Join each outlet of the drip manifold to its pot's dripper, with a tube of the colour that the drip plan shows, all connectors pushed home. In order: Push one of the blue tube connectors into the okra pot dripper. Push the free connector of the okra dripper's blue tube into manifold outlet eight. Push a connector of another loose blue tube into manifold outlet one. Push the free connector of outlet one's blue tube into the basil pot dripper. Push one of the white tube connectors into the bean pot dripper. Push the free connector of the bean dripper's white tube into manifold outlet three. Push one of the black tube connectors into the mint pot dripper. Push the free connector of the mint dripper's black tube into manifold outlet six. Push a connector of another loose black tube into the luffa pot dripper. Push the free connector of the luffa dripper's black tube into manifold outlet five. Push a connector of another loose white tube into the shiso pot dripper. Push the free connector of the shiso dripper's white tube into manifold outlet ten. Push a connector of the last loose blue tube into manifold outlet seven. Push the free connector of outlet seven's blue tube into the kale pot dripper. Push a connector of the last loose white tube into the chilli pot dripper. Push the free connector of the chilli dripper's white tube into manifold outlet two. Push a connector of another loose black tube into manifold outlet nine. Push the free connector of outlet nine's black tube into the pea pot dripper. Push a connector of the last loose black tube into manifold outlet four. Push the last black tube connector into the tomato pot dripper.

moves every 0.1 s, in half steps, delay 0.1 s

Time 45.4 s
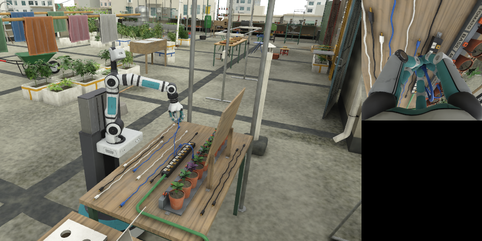C524 R500700692522597496551485415008t500492639i510497644m511509642r489509642l490497645e386628697

R476502380478474489500
R477506380476474488500
R479512381476472488500
R481516381476472488500t500521481i457514450m473469459r526469460l544514449
R483520382476474487500
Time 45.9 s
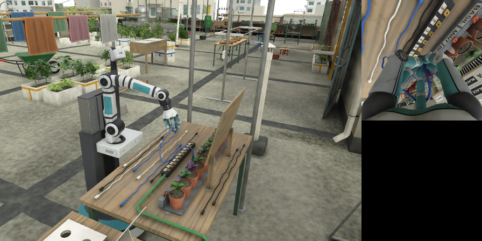C524 R494702657537591483568461438008t500492639i510497644m511509642r489509642l490497645e376628699

R483526382478474487500
R487536384478474489500
R490546387478476489500
R497558393484482490500
R505568405489490493500
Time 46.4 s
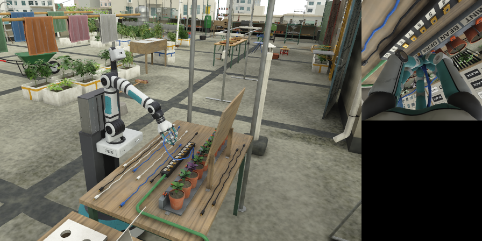C524 R492711629550584477574445461008t500493638i510497644m511509642r489509642l490497645e380628699

R511570431
R515562458498498500500
R510538482
Rt500519484i458513454m474470462r526471463l542513453
Rt500515489i462512464m477474471r523475472l538512463
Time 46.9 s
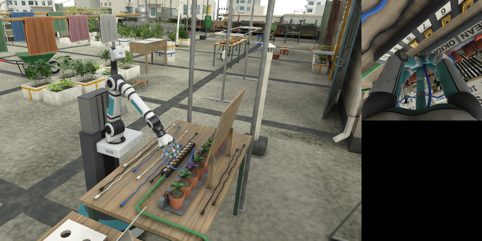C524 R495725616552582477575443466008t500493638i510497644m511509642r489509642l490497645e392629689

Rt500512491i466511469m479477476r521478476l535511468
hold
Rt500512491r521477476
hold
R498506500500500502500
R498516502503502507500
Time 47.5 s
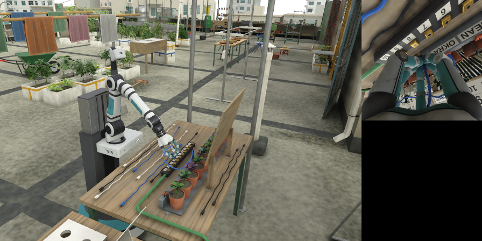C524 R495725616552582477574443466009t500492639i510497645m511509643r489509642l490497645e392629689

R498522502503502507500
R498520500
R498516500
R498514500
R498514502
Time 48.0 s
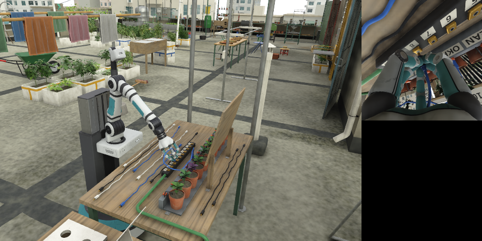C524 R495730616549584477576446464009t500492639i510497645m511509643r489509642l490497645e395629687

R500516500
R500518500t500515488i462512462m476474470r523474470l539513461
R500514500t500518485i459513456m474471464r525471465l542513455
Rt500521482i457514450m473468459r527469459l544514449
hold
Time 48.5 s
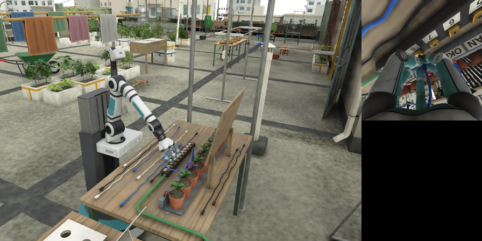C524 R495733616550584477576445465008t500493639i510497645m511509643r489509642l490497645e396629686

hold
R502514498
R505520497
R505524497
R505528497
